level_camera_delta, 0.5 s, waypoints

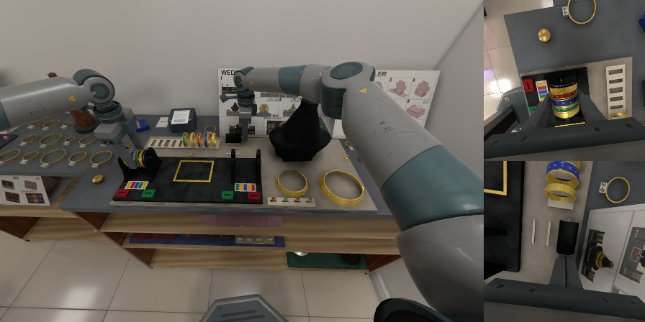R 15 511 640, 0 100 0, 3 0 100, 4. L -375 455 453, 0 100 1, 3 -1 100, 62. Base. Head -6 46. Camera 550, 0 72 69, 100 0 0

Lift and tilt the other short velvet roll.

R500500500500500500496 L501503500500499500512 B500500500
